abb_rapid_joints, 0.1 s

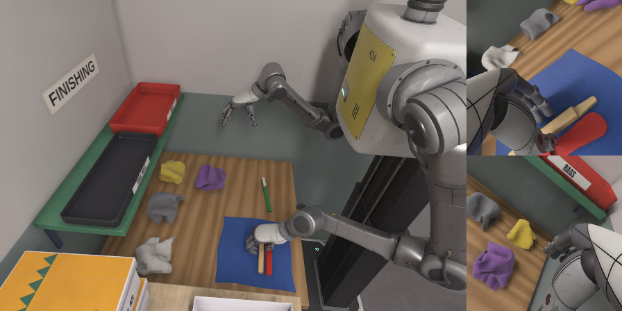R joints -10 10 -15 142 -2 -94 15, 414 -257 269, 0 0 -100, 100 0 0, 104, tips 9 -10 133, 25 112 135, 7 113 135, -11 113 131. L joints -29 13 -40 107 -33 -45 44, 298 134 29, 1 0 -100, -100 8 -1, 25, tips 15 -30 134, 25 -71 136, 6 -72 136, -12 -72 131. Torso joints 936. Base. Camera 395 632 885, 3 -75 -66, -100 -8 4
T_ROB_R: MoveAbsJ [-9.8,9.5,-14.6,141.8,-2.2,-94.3,14.5], vmax, fine, tool0;
T_ROB_R: g_MoveTo 103.7;
T_ROB_R: Set_thumb [8.8,-10.0,133.1];
T_ROB_R: Set_index [24.9,112.2,134.9];
T_ROB_R: Set_middle [6.5,112.7,135.3];
T_ROB_R: Set_ring [-11.4,113.1,131.3];
T_ROB_L: MoveAbsJ [-29.2,13.5,-40.5,106.7,-33.2,-45.0,43.7], vmax, fine, tool0;
T_ROB_L: g_MoveTo 25.2;
T_ROB_L: Set_thumb [15.2,-30.1,134.1];
T_ROB_L: Set_index [24.7,-71.3,135.6];
T_ROB_L: Set_middle [6.2,-71.6,135.7];
T_ROB_L: Set_ring [-11.7,-71.9,131.4];
Set_torso [936.3];
Set_base [0.0,0.0,0.0];

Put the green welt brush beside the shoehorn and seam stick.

T_ROB_L: MoveAbsJ [-29.6,14.1,-41.1,110.2,-32.2,-47.8,42.2], vmax, fine, tool0;
T_ROB_L: g_MoveTo 27.2;
T_ROB_L: Set_thumb [15.2,-28.1,134.1];
T_ROB_L: Set_index [24.7,-72.3,135.6];
T_ROB_L: Set_middle [6.2,-72.6,135.7];
T_ROB_L: Set_ring [-11.7,-72.9,131.4];
Set_base [-0.1,0.0,0.0];
